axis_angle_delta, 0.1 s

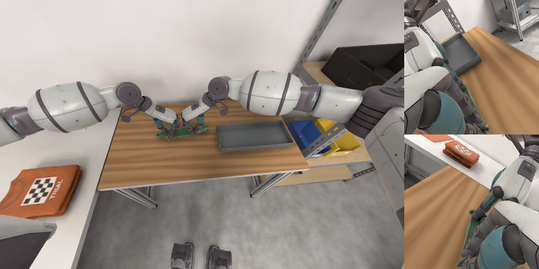R 596 104 870, -5 0 -100, -20 98 1, 0, tips 22 47 154, 30 65 155, 6 61 155. L 565 215 871, -4 -2 -100, -19 98 -1, 0, tips 22 -43 155, 31 -62 155, 5 -61 155. Camera 186 9 1432, 57 7 -82, 13 -99 0

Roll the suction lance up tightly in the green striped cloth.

right position: 3.0 0.6 0.0; rotation: -0.21 0.98 0.00 6.0; gripper: 0.0; thumb: 0.1 1.8 -0.6; index: -0.1 -1.2 -0.4; middle: 0.0 -0.5 -0.3
left position: 2.9 0.7 0.0; rotation: -0.13 0.99 0.00 6.0; gripper: 0.1; thumb: 0.2 -2.3 -0.7; index: -0.1 1.1 -0.4; middle: 0.1 0.6 -0.3
